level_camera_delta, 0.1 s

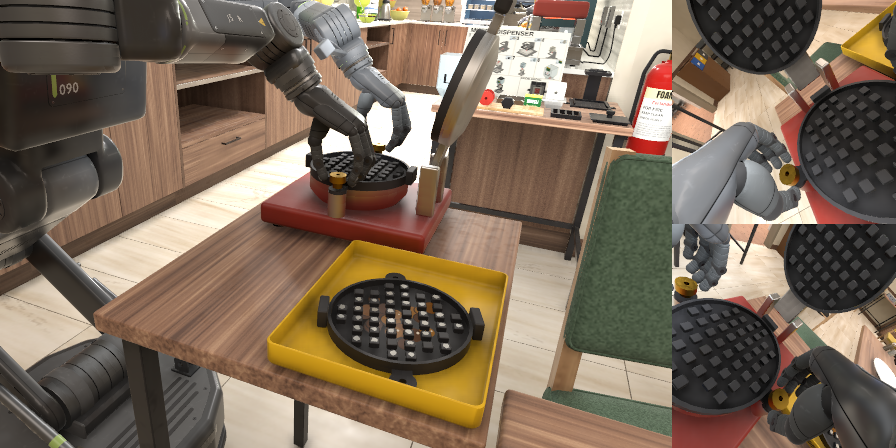R 15 250 734, -1 100 0, 100 1 -8, 31, tips 15 24 124, 21 70 126, 4 70 125, -12 70 122, -28 72 109. L 94 250 927, 0 100 0, -93 -1 37, 31, tips 15 -24 124, 21 -70 126, 4 -70 125, -13 -70 121, -27 -73 110. Base. Camera 1116, 2 42 91, 100 -5 0

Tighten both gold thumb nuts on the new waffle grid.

R499500500501454500501t500500500i500500500m500500500r500500500l500500500 L500500499500453500501t500501500i500500499m500500500r500500500l500500500 B500500500
